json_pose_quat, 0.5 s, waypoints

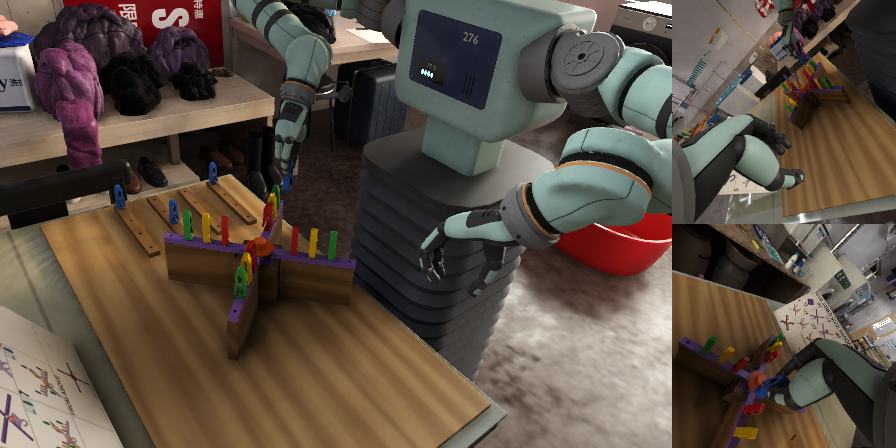R 351 -101 267, 0 -1 -100, 86 52 0, 6, tips 13 26 104, 13 51 105, 6 37 54. L 417 336 341, 0 -1 -100, -34 94 0, 31, tips 12 -18 104, 18 -61 105, 4 -62 105. Base. Camera 831 577 703, -56 -62 -55, -78 62 9
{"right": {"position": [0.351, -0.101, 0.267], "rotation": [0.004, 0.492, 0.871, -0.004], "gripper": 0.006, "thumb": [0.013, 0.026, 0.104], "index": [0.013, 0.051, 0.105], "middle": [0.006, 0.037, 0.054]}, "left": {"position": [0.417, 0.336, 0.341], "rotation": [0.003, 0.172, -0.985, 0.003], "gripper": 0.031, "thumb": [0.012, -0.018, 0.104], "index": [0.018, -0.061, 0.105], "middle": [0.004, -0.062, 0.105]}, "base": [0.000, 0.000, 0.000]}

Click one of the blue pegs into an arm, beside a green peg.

{"right": {"position": [0.311, 0.009, 0.248], "rotation": [0.004, 0.406, 0.914, 0.001], "gripper": 0.000, "thumb": [0.014, 0.031, 0.103], "index": [0.014, 0.045, 0.103]}, "left": {"position": [0.417, 0.337, 0.340], "index": [0.018, -0.060, 0.105]}}
